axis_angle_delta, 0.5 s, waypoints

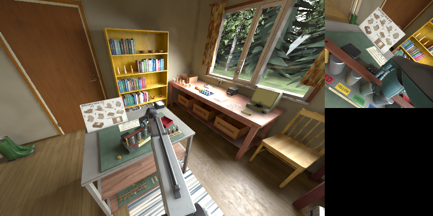R 705 -221 164, 2 0 -100, 100 10 2, 16, tips 15 31 122, 23 61 123, 7 62 123, -8 28 66, -17 31 57. Base. Camera 25 114 797, 67 -54 -51, -63 -78 0

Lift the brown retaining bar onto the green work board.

position: 0.0 -0.4 3.2; rotation: 0.88 -0.48 0.04 0.5; gripper: 0.1; thumb: 0.2 1.7 -0.6; index: -0.1 -0.8 -0.2; middle: -0.1 -0.9 -0.4; ring: 0.0 0.0 -0.3; little: 0.1 0.0 0.1
base: 0.0 0.0 0.0
